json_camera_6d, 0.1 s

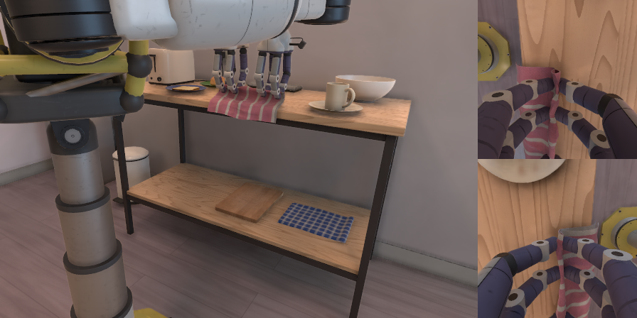R 134 -265 1211, -2 92 40, -49 34 -80, 0, tips 30 -7 234, 29 18 234, -29 23 232, -29 -2 231. L -31 -303 1298, 0 91 41, 49 -35 80, 0, tips 30 7 235, 29 -18 235, -29 -22 233, -29 3 232. Camera 1140, 3 -93 -36
{"right": {"position": [0.134, -0.265, 1.211], "rotation": [0.870, 0.212, -0.446, -0.494, 0.341, -0.800], "gripper": 0.000, "thumb": [0.030, -0.007, 0.234], "index": [0.029, 0.018, 0.234], "middle": [-0.029, 0.023, 0.232], "ring": [-0.029, -0.002, 0.231]}, "left": {"position": [-0.031, -0.303, 1.298], "rotation": [-0.872, -0.197, 0.449, 0.490, -0.354, 0.796], "gripper": 0.000, "thumb": [0.030, 0.007, 0.235], "index": [0.029, -0.018, 0.235], "middle": [-0.029, -0.022, 0.233], "ring": [-0.029, 0.003, 0.232]}}

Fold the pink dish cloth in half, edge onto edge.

{"right": {"position": [0.149, -0.263, 1.240], "rotation": [0.871, 0.206, -0.447, -0.492, 0.377, -0.785], "gripper": 0.000, "thumb": [0.030, 0.017, 0.222], "index": [0.029, -0.017, 0.218], "middle": [-0.029, -0.003, 0.221], "ring": [-0.029, 0.023, 0.217]}, "left": {"position": [-0.016, -0.301, 1.326], "rotation": [-0.872, -0.196, 0.449, 0.490, -0.382, 0.784], "gripper": 0.000, "thumb": [0.029, -0.017, 0.222], "index": [0.029, 0.017, 0.218], "middle": [-0.029, 0.006, 0.220], "ring": [-0.029, -0.024, 0.216]}}
